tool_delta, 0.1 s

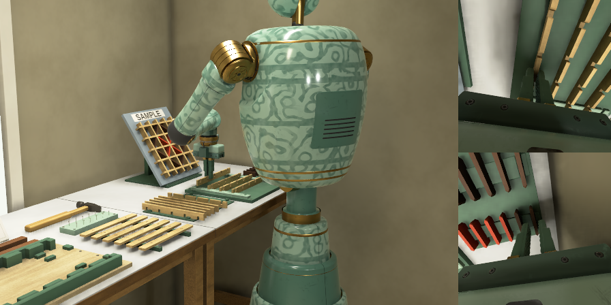R 229 523 2417, 4 100 8, 49 -9 86, 16. L -75 525 2181, 0 100 0, 87 0 -50, 6. Base. Camera 569, 0 20 98, 100 0 0

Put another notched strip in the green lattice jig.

R500500500 L499500501500498500494 B500500500
